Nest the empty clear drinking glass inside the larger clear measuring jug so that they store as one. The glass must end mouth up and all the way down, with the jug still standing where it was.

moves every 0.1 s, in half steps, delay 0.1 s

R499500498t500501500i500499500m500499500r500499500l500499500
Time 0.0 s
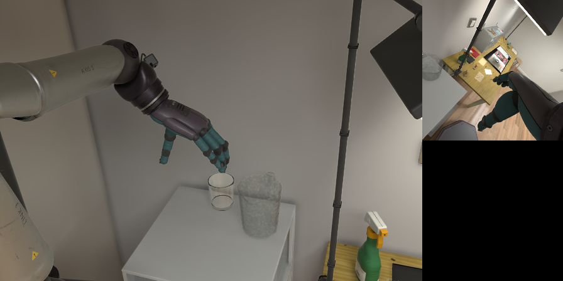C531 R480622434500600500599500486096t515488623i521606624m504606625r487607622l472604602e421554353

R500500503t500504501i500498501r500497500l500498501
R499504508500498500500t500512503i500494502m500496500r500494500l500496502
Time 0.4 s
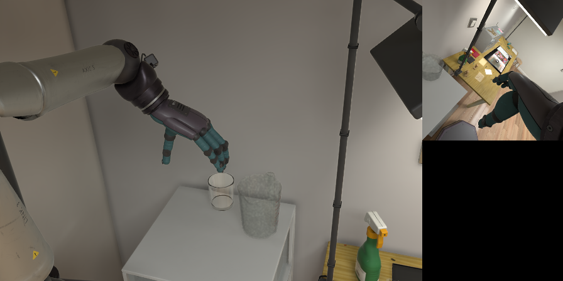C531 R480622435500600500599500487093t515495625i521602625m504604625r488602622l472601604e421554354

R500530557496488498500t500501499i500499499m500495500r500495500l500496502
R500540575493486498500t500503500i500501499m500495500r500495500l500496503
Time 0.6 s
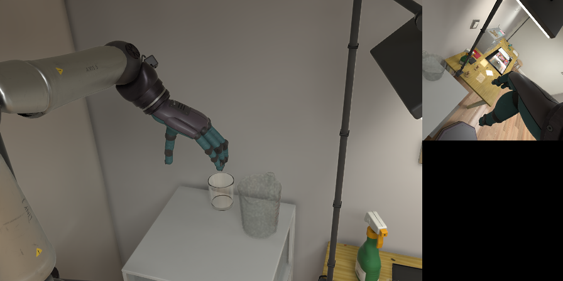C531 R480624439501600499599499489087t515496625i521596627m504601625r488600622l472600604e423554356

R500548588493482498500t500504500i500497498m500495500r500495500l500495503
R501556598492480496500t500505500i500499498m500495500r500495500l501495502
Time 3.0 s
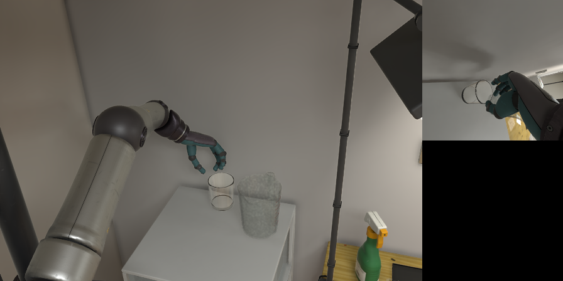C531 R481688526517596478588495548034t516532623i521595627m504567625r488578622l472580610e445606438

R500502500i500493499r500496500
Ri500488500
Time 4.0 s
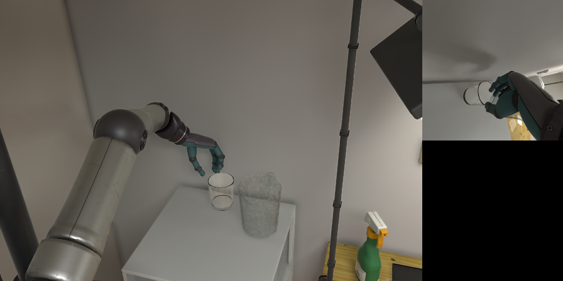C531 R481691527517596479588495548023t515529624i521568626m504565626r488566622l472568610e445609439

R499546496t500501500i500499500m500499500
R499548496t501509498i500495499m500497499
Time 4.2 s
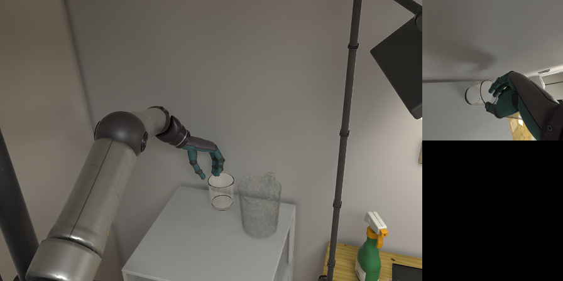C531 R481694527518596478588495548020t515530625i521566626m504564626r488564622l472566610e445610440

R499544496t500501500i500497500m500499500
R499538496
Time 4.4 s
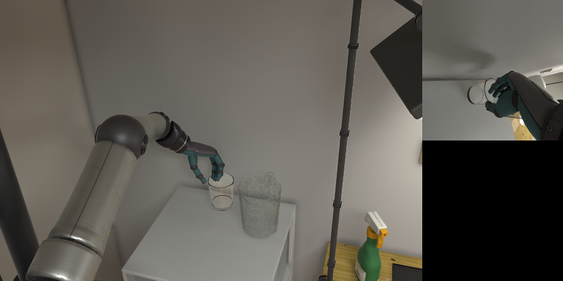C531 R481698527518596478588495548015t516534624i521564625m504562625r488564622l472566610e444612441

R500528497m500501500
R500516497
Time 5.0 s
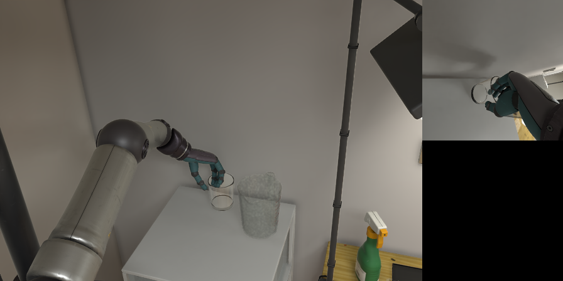C531 R481703527518596478588495548016t515531625i521563625m504563625r488564622l472566610e444616442

Rt500508498i500496499
Rt500504500i500496500m500496500r500496500
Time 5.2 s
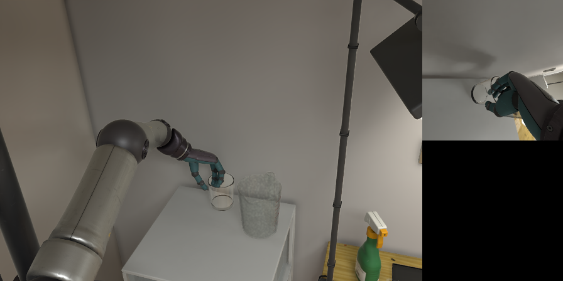C531 R481703527518596478588495548015t515532625i521562626m504562625r488562622l472563609e444616442

Rt501509497i500495498m500498499
Rt501515494i500492497m500496498r500496500l501497500
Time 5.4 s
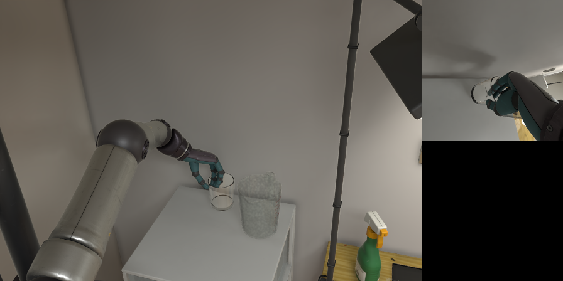C531 R481703527518596478588495548008t515536624i521559625m504560625r488559622l472561609e444616442

Rt502518493i500491497m500496498r500496500l501496500
Rt501514495
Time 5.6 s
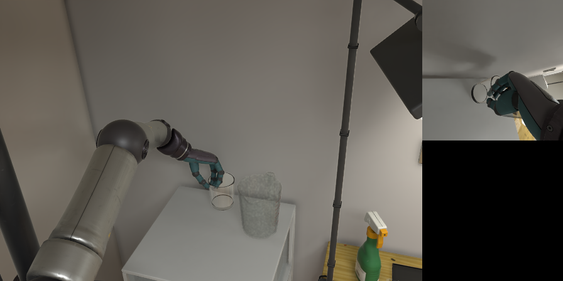C531 R481703527518596478588495548003t516540622i521558624m504558624r488558622l472559609e444616442

Rt502521491i499486495m500496499r500494498
Rt502522490i499484494
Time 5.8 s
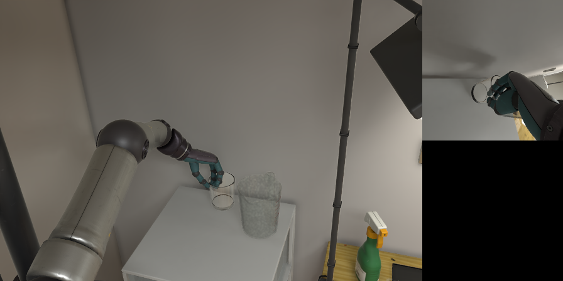C531 R481703527518596478588495548001t516541622i521558625m504556623r488557623l473557609e444616442

Rt502523489i499484493m500497499r501494497l500499500
Ri500483493m500497499
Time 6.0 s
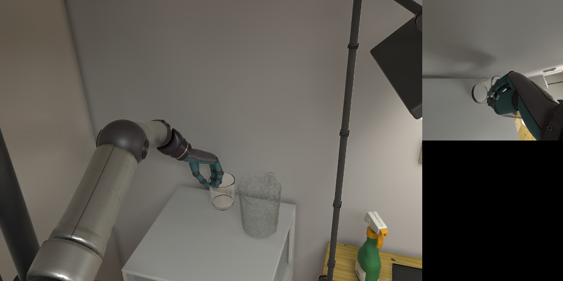C531 R481703527518596478588495548000t516542622i520558625m504555623r487557622l473557609e444616442

Rt502523489m500497499l500499500
Rr500496498
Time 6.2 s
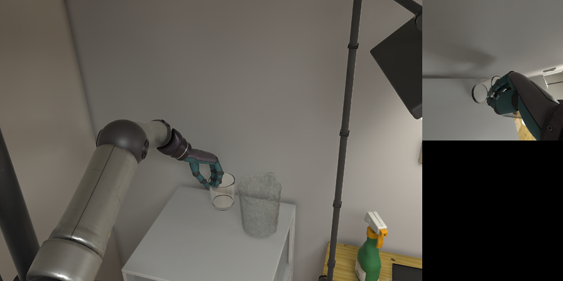C531 R481703527518596478588495548000t517542623i521558625m504554623r488556622l473556609e444616442

R497498497i498483493
hold
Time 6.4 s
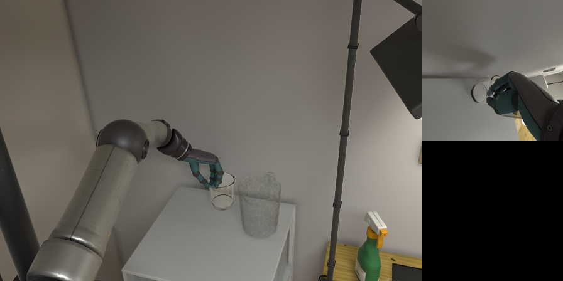C531 R481703527518596478588495548000t517541623i522557625m504554623r488556622l473556609e444616442

hold
hold
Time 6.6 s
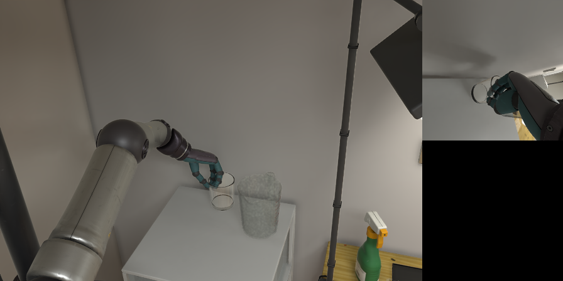C531 R481703527518596478588495548000t517542623i521557625m504554623r487556622l473556609e444616442

hold
hold
R499496496
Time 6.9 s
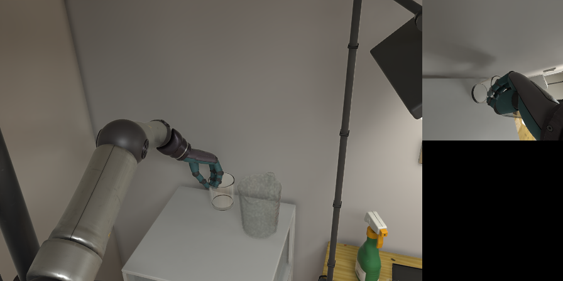C531 R481703527518596478588495548000t517542623i521557625m504554623r487556622l473556609e444616442

hold
Rt500523489
hold
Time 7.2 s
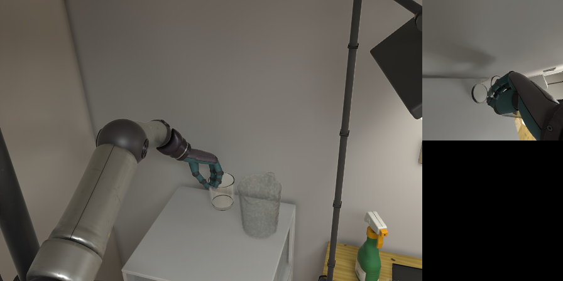C531 R481703526518596478588495548000t517542623i521557625m504554623r487556622l473556609e444615442

hold
R500494497
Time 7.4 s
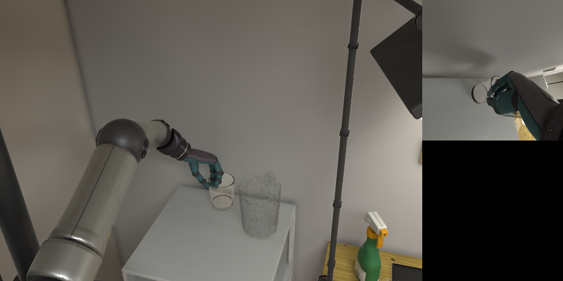C531 R481703526518596478588495548000t516542623i521557625m504554623r487556622l473556609e444615441

R500488497
R500476497
R499464496
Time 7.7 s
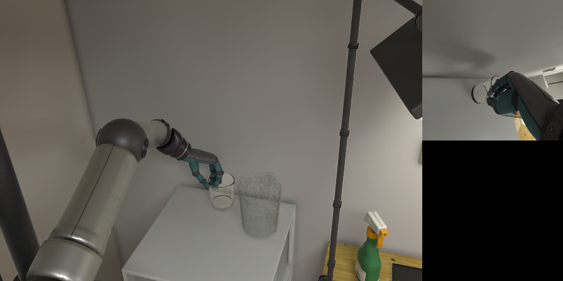C531 R481703526518596478588495548000t516542623i521557625m504554623r487556622l473556609e444615441

R501448494
R501432494502500499500
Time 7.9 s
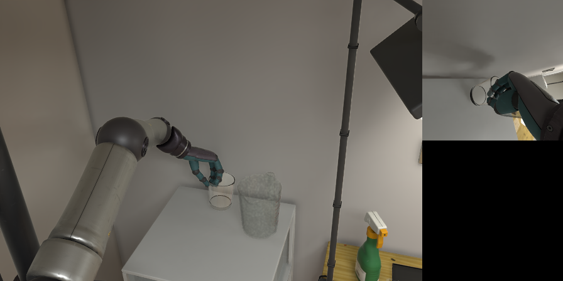C531 R481701526518596478588495548000t516542623i521557625m504554623r487557622l473556609e444614441

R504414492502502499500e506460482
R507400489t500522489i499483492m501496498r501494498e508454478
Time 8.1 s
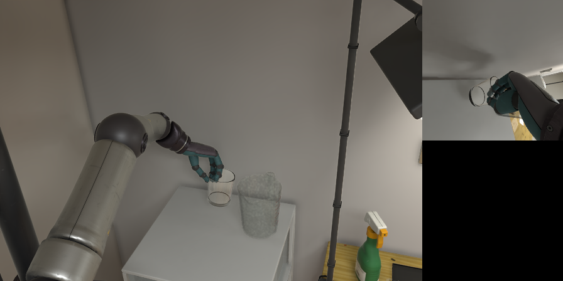C531 R481697526518596478588495548000t516542623i521557625m504554623r487557622l473556609e444610440

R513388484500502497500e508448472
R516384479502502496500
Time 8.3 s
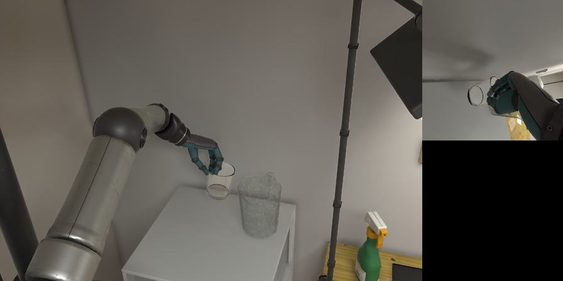C531 R482688526518596478588494547000t517542622i521557625m504554623r487557622l473556609e445606438

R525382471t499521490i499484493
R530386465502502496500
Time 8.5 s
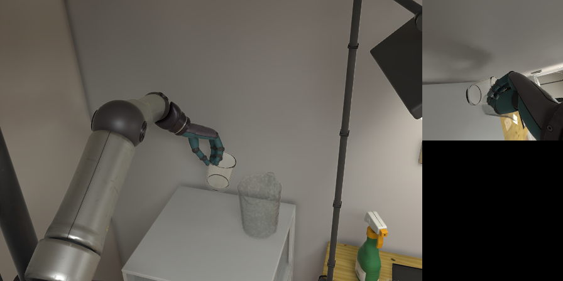C531 R483682525518596478588494547000t517542622i521556624m505554623r488557622l473556609e446601435

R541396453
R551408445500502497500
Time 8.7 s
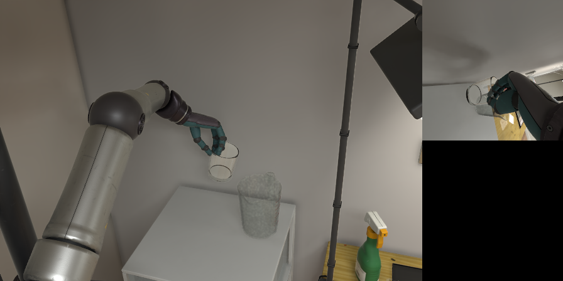C531 R485672523519596479588492547000t517542622i520556624m505554623r488556622l473556609e446595432

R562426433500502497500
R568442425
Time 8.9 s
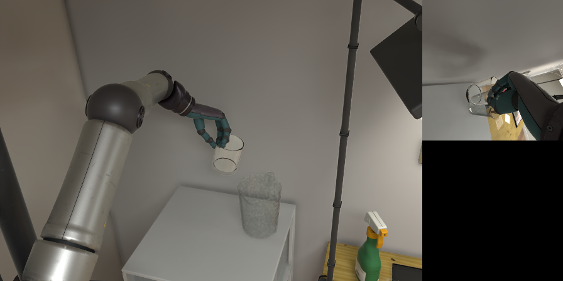C531 R490662518520596479588492546000t517542622i519556624m505554623r488556622l473556609e448590427

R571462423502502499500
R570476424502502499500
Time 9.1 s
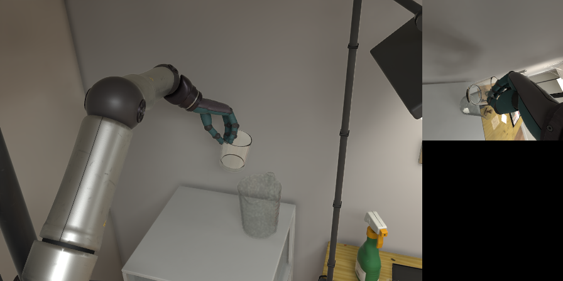C531 R495657512521596479589491546000t517542622i519556624m505554623r488556622l473556609e449585422

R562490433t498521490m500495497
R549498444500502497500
